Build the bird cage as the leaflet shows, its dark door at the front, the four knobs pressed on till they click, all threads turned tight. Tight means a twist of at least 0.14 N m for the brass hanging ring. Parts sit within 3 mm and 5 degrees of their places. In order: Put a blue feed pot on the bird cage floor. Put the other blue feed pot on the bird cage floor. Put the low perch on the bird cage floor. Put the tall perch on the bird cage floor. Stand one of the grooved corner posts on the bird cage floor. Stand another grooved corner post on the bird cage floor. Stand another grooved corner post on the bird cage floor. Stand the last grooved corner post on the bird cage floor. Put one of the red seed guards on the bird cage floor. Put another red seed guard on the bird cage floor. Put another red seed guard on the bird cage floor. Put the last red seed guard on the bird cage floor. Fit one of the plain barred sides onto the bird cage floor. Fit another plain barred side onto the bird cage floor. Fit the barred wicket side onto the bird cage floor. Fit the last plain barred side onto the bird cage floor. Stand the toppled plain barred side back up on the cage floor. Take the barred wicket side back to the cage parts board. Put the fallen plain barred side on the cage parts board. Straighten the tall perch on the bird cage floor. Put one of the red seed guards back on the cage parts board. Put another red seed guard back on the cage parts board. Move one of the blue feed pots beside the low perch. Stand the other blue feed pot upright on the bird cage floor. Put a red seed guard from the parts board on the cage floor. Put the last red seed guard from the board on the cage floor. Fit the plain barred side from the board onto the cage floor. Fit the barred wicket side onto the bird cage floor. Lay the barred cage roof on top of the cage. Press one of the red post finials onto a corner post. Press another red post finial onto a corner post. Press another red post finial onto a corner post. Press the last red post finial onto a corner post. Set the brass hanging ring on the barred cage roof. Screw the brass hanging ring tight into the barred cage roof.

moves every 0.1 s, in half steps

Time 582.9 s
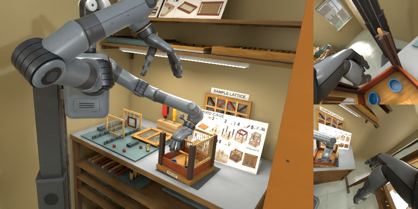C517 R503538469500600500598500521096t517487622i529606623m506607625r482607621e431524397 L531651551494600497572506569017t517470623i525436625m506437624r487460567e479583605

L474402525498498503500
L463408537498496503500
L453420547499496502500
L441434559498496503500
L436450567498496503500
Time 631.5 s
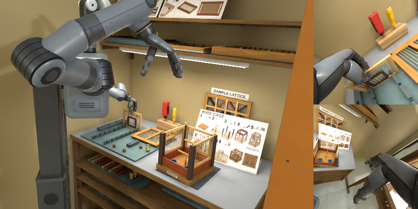C517 R503538469500600500598500521096t517487622i529606623m506607625r482607621e431524397 L461653699503600505438506421007t517466624i524443625m506443624r487460566e379572625

Lt500495500i499506500m500505500
Lt500497499i500502499m500500499
Lt501485495i500506497m500505497r500499499
Lt503473489i499512494m500510494r500500497
Lt504467484i499517492m500515492
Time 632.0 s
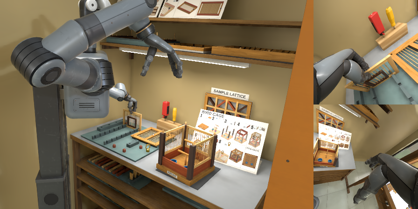C517 R503538469500600500598500521096t517487622i529606623m506607625r482607621e431524397 L461653699503600505438506421002t517463623i524445625m506445624r487460565e379572625

Lr500500497
Li499518492m500515492r500500497
Lr500500497
Lr500500497
Lt506470486r500504500
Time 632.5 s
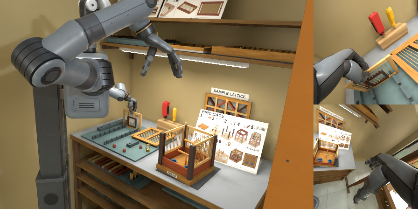C517 R503538469500600500598500521096t517487622i529606623m506607625r482607621e431524397 L461653699503600505438506421001t516462623i524445625m506445624r487460560e379572625

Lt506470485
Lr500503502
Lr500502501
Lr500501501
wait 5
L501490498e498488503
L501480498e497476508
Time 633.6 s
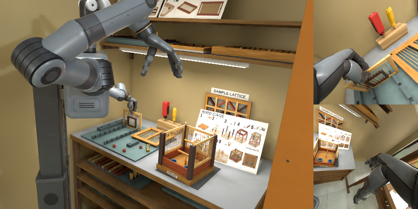C517 R503538470500600500598500521096t517487622i529606623m506607625r482607621e431524397 L461653699503600505438506421001t517462623i524445625m506445624r487465562e379571625

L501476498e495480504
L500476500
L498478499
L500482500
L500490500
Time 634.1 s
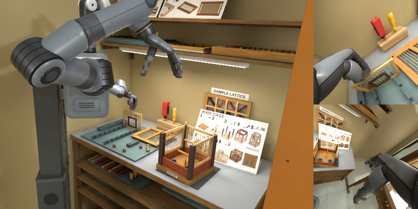C517 R503538469500600500598500521096t517487622i529606623m506607625r482607621e431524397 L461647699503600505439506421000t517455620i524448624m506453621r487465562e378567626

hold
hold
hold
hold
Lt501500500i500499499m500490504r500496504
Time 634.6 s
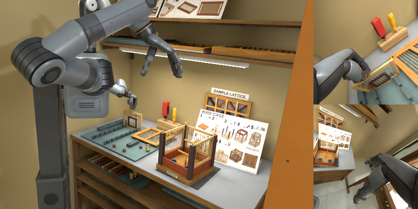C517 R503538469500600500598500521096t517487622i529606623m506607625r482607621e431524397 L461646699503600505438506421000t517455620i524448624m506453621r487465562e378566626

Lt499516503i501488502m500485504
Li501488501m500485503r500496504
Li501491501
hold
hold
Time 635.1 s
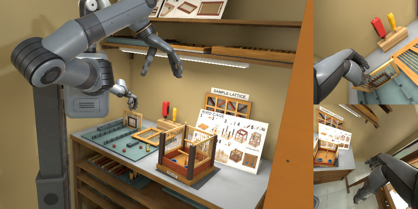C517 R503538469500600500598500521096t517487622i529606623m506607625r482607621e431524397 L461646699503600505438506421018t516471623i525435625m506436624r487460567e378566626

Li500501499
Lt500499500
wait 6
L500516500
L503534500498500499500
L503536500
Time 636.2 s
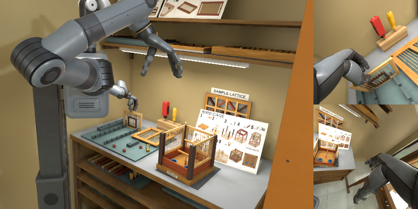C517 R503538469500600500598500521096t517487622i529606623m506607625r482607621e431524397 L461650699503600505438506421017t517470623i525436624m506436625r487460567e379569626

L500528500
L500516500
hold
L498500499
hold
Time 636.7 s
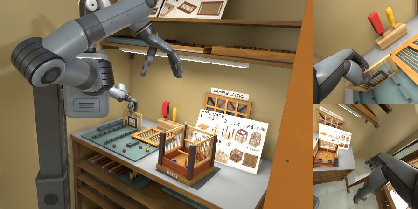C517 R503538469500600500598500521096t517487622i529606623m506607625r482607621e431524397 L461654699503600504438506421017t516470623i525436624m506436625r487460567e380572626

Lt500498500i500502500m500503500
Lt500496500i500504500m500505500
Lt500496500m500505500
Lt500496500i500504500m500505500
Lt500496500i500504500m500505500
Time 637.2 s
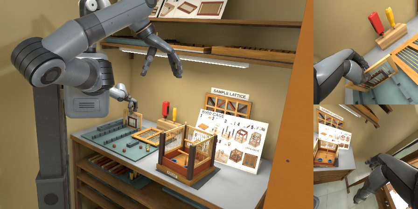C517 R503538469500600500598500521096t517487622i529606623m506607625r482607621e431524397 L461654699503600504438506421008t517466623i525440624m506442625r487460567e380572626

Lt500496500i500504500m500505500
Lt501500500i500505500m500501500
Lt500501500i500505500
Lt501494498i500502499m500504498r500500499
Lt502480493i499507497m500510496r500500497
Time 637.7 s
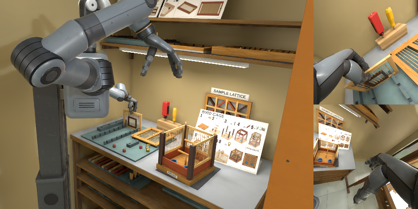C517 R503538469500600500598500521096t517487622i529606623m506607625r482607621e431524397 L461654699504600504438506421004t517466624i524445625m506444625r487460567e380572626

Lt504469487i499512494m500514493
Lt504467484i499515493m500516491r500500497
Lr500500497
Lt505469485i499516493r500500497
Lm500517491r500500497
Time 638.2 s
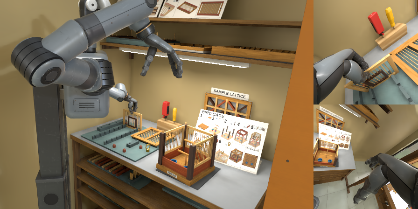C517 R503538469500600500598500521096t517487622i529606623m506607625r482607621e431524397 L461654699503600504438506421001t516462623i524445624m506445625r487460562e380572626

Lr500500497
hold
Lt506469485r500504501
hold
hold
hold
